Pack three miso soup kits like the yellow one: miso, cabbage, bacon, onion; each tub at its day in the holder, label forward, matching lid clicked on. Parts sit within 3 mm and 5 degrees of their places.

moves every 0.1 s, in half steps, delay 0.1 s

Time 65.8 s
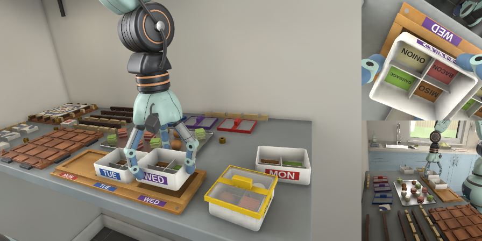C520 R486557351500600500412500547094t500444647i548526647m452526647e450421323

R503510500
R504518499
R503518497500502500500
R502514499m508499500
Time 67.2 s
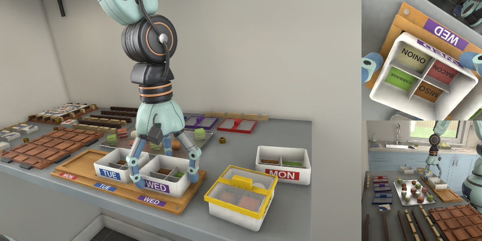C520 R487562351500600500412500548103t500441647i552529647m448529647e453424326

Ri500501500m500501500
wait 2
R500478500
R503454500t500496500i503503500m496502500
R513448500500510500500
R528454500500524500500i503502500m497502500
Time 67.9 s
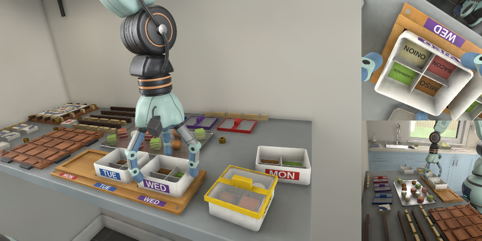C520 R487557351500600500412500548105t500440647i552530647m448530647e450421323

R561474502500536500500
R592496503500542500500
R611506503498548501500
R615508505500550500500
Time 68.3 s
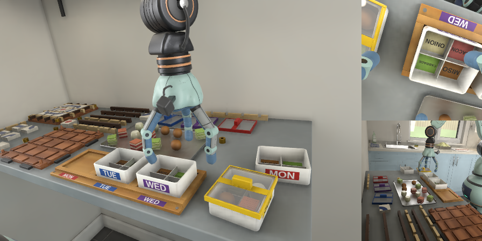C520 R500551351500600500426500568111t500437647i555532647m445531647e453422322

R616508504499552498500
R612506502499550498500
R612506502500548497500
R608508503500546497500
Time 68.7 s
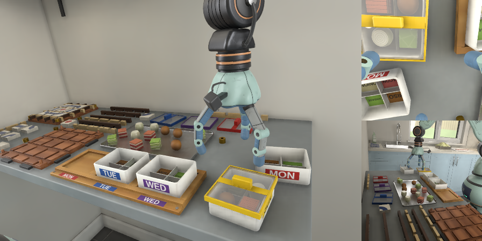C520 R525552352499600500457500590111t500437647i555532647m445532647e468431325

R582512503499536498500
R552514501502522499500
R526508500502510499500
hold
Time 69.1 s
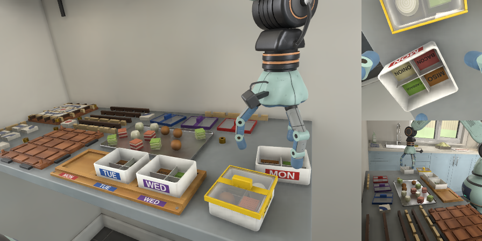C520 R543554353499600500483500599111t500437647i555532647m445532647e479440326

R498500501
hold
hold
hold
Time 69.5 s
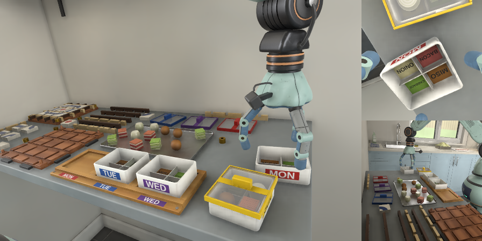C520 R544555353500600500484500599111t500437647i555532647m445532647e480441326

R508518507
R516536513t500502500i499500500m501500500
R513542513i498499500m502499500
R508536507
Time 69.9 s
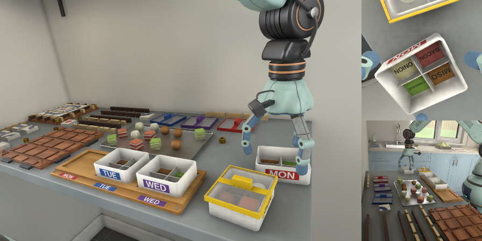C520 R546560354499600500484500599110t500438647i555532647m445532647e482444328

R501522502i499499500
hold
hold
Rt500505500i495497500m505497500
Rt500511500i490494500m510494500
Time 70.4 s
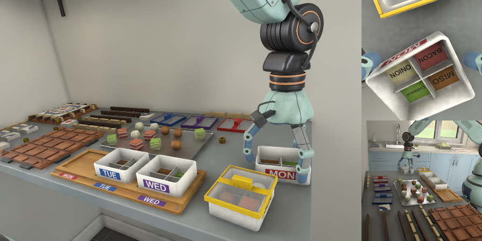C520 R547564355500600500484500599107t500438647i554531647m447531647e484447329

hold
Rt500503500i500500499m500500499
Rt500498500i496498500m504497500
Rt500499500i494497500m506496500
